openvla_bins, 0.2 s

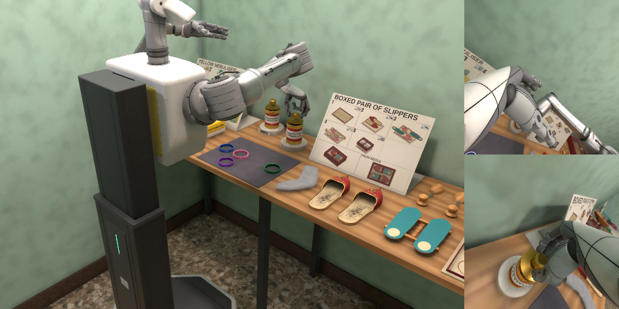R 280 -179 1800, 2 88 47, 97 10 -22, 37, tips 14 24 134, 26 78 136, 7 78 136, -10 43 71. L -58 -491 1641, 86 36 -35, -47 30 -83, 104, tips 9 10 133, 25 -112 135, 6 -113 135, -11 -113 131. Base. Camera 857, -1 -88 -47

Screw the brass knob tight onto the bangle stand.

128 129 127 127 59 93 93 128 128 128 128 128 128 128 128 128 128 128 128 128 128 128 128 128 128 255 128 128 128 128 128 128 128 128 128 128 128 128 128 128 128
